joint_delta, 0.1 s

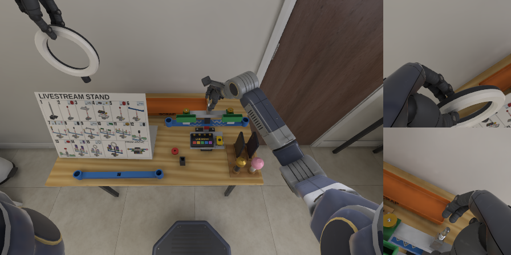R joints 23 44 -50 80 29 -68 35, 612 -77 264, 0 29 -96, 100 1 0, 54, tips 15 12 125, 24 81 125, 6 81 125, -10 41 66, -22 39 60. L joints 55 97 -52 71 74 -92 14, 577 363 578, 0 0 -100, -100 -1 0, 16, tips 15 -30 125, 24 -61 126, 6 -62 125, -10 -43 56, -22 -42 51. Torso joints 714. Base. Head 0 55. Camera 107 1 804, 57 0 -82, 0 -100 0

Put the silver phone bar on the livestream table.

R503482490482493531492500t500500500r500500499l500500499 L499502500498501499500485t504471489i497518493m500511495r500501500l501500500 T499 B500500500
